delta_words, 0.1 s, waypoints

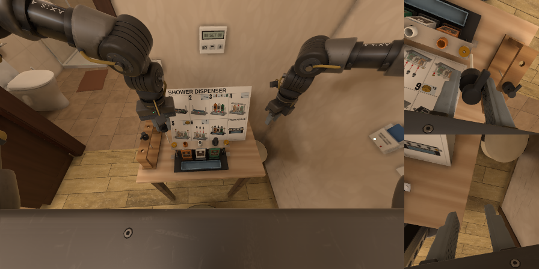R 313 486 403, 0 100 0, 88 0 48, 34. L -144 415 313, -1 100 0, -98 -1 -19, 29. Base. Head 0 56. Camera 1496, 0 83 56, 100 0 0

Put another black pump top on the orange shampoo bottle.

R right 0 tipaway 0 L right 64 down 9 away 10 ccw 9 tipright 1 close 29 B499500500 E500499
